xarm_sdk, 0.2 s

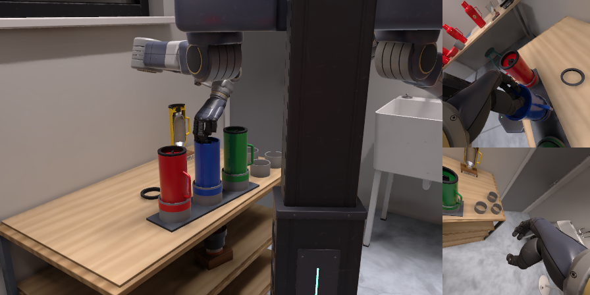R 476 -184 362, 0 0 -100, 96 28 0, 43, tips 15 17 124, 24 76 125, 6 76 125, -10 40 66, -22 39 59. L 417 272 233, 4 5 -100, 88 -48 1, 8, tips 22 -37 123, 22 -67 126, 3 -54 120, -10 -42 56, -22 -42 51. Base. Camera -827 141 615, 95 6 -31, 6 -100 -1
right.set_servo_cartesian([476.0, -184.1, 361.5, -179.9, 0.1, 106.1])
right.set_gripper_position(384)
right.move_thumb(15.0, 17.4, 124.2)
right.move_index(24.2, 76.1, 125.5)
right.move_middle(6.3, 75.5, 125.2)
right.move_ring(-10.3, 40.3, 65.7)
right.move_little(-21.8, 39.4, 59.4)
left.set_servo_cartesian([416.7, 271.9, 233.5, 179.4, -3.5, 61.4])
left.set_gripper_position(72)
left.move_thumb(21.8, -37.4, 123.0)
left.move_index(22.4, -66.7, 126.3)
left.move_middle(2.8, -54.3, 120.4)
left.move_ring(-10.5, -42.2, 56.4)
left.move_little(-22.0, -41.8, 51.5)
base.move(0.0, 0.0, 0.0)

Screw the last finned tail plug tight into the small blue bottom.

right.set_servo_cartesian([475.5, -184.4, 360.7, -179.9, 0.2, 106.1])
right.set_gripper_position(386)
right.move_thumb(15.4, 17.9, 124.2)
right.move_index(24.1, 76.2, 125.5)
right.move_middle(6.3, 75.2, 125.1)
right.move_ring(-10.4, 40.4, 65.3)
right.move_little(-20.9, 38.9, 59.5)
left.set_servo_cartesian([416.4, 272.1, 243.9, 179.3, -3.4, 61.2])
left.set_gripper_position(173)
left.move_thumb(16.8, -30.4, 124.0)
left.move_index(23.4, -64.7, 125.3)
left.move_middle(4.8, -65.3, 124.4)
left.move_ring(-10.5, -41.5, 60.0)
left.move_little(-21.0, -39.8, 56.5)
base.move(-0.1, -0.2, 0.0)
